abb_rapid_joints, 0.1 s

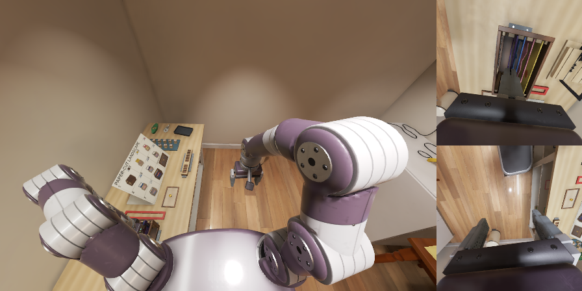R joints -11 -1 16 127 0 38 11, 322 -134 427, 0 0 -100, 0 100 0, 94. L joints 52 39 44 108 0 -11 -57, 210 379 151, 0 -1 -100, 9 100 -1, 1. Torso joints 916. Base. Camera 20 -3 991, 68 -4 -73, -6 -100 0
T_ROB_R: MoveAbsJ [-11.5,-1.0,16.2,126.6,0.1,38.1,11.4], vmax, fine, tool0;
T_ROB_R: g_MoveTo 94.0;
T_ROB_L: MoveAbsJ [51.7,39.4,43.6,108.5,0.2,-11.1,-57.2], vmax, fine, tool0;
T_ROB_L: g_MoveTo 0.9;
Set_torso [915.7];
Set_base [0.0,0.0,0.0];

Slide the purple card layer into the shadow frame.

T_ROB_R: MoveAbsJ [-11.5,-0.9,16.2,126.6,0.0,38.2,11.5], vmax, fine, tool0;
T_ROB_L: MoveAbsJ [52.2,44.1,44.5,104.4,-1.7,-12.8,-55.8], vmax, fine, tool0;
T_ROB_L: g_MoveTo 0.0;
Set_base [0.0,0.1,0.0];
